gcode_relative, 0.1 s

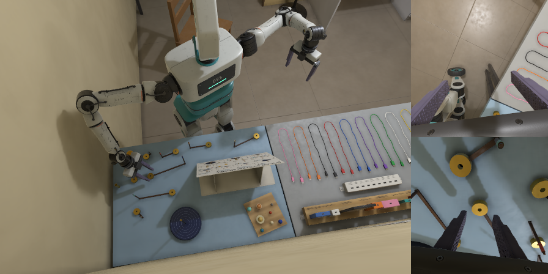R 201 -504 45, 29 26 -92, -67 74 0, 54. L 239 460 299, 0 0 -100, 99 17 0, 128. Base. Camera 728 -380 1395, -37 18 -91, 54 84 -5

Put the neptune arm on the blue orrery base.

T1 G91 G1 X-0.1 Y0.4 Z-8.0
